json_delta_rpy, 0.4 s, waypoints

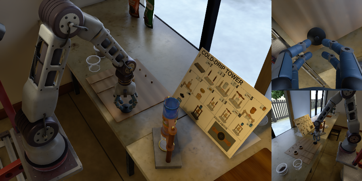R 715 48 66, 0 0 -100, 86 -51 0, 25, tips 18 -21 147, 18 20 147, -18 20 146, -18 -20 147. Base. Camera 279 -761 1089, 36 60 -71, 85 -52 0

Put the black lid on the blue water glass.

{"arm": {"position": {"x": -0.1, "y": 0.1, "z": -21.8}, "rotation": {"roll": -0.1, "pitch": 0.6, "yaw": 0.0}, "thumb": {"thumb_x": 0.0, "thumb_y": -0.2, "thumb_z": 0.1}, "index": {"index_x": 0.0, "index_y": 0.3, "index_z": 0.1}, "middle": {"middle_x": 0.0, "middle_y": 0.3, "middle_z": 0.1}, "ring": {"ring_x": 0.0, "ring_y": -0.6, "ring_z": -0.1}}, "base": {"forward": 0.0, "left": -0.2, "turn_left": 0.0}}
